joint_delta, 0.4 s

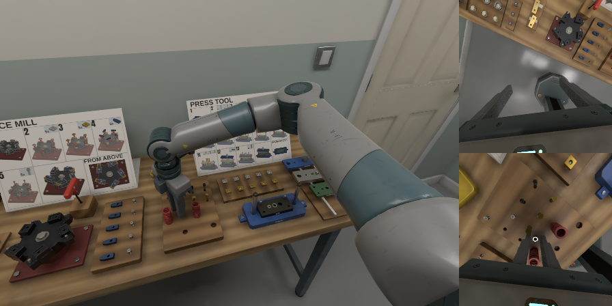R joints 93 21 -106 97 -89 75 -36, 595 -52 858, 0 0 -100, -93 -38 0, 26. L joints 111 76 -78 128 -65 111 -98, 391 403 1125, -1 0 -100, 41 -91 0, 128. Torso joints 681. Base. Camera 135 -32 1420, 73 -31 -61, -39 -92 0

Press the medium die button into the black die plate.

R501499498502496500504474 B500500500
